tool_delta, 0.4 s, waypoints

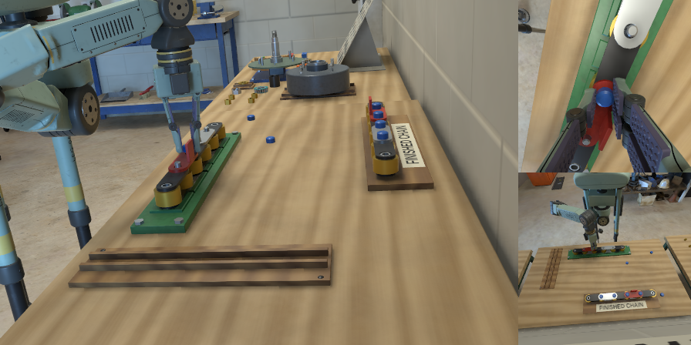R -165 295 1045, 0 100 0, 98 0 21, 19. Base. Camera 380, -3 33 94, 100 9 0

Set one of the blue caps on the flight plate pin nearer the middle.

R500500490500500500481 B500500500
